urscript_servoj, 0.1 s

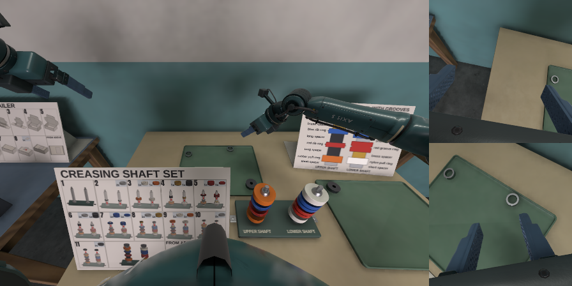R joints 87 46 -89 94 -94 51 2, 581 -136 1011, 42 44 -79, 73 -69 0, 48. L joints 129 77 -104 104 -93 78 27, 502 409 1197, 61 0 -79, 0 -100 0, 110. Torso joints 422. Base. Head 0 41. Camera 113 0 1358, 75 0 -66, 0 -100 0
servoj([1.5125, 0.8074, -1.5571, 1.6486, -1.6355, 0.8868, 0.0362]) # right
rq_move(145) # right
servoj([2.2481, 1.3461, -1.8101, 1.8230, -1.6251, 1.3528, 0.4783]) # left
rq_move(0) # left
set_torso([0.422])
set_base([0.000, 0.000, 0.0000])
set_head([-0.0007, 0.7215])

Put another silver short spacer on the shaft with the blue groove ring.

servoj([1.5015, 0.6741, -1.5942, 1.5389, -1.7923, 0.8712, 0.2761]) # right
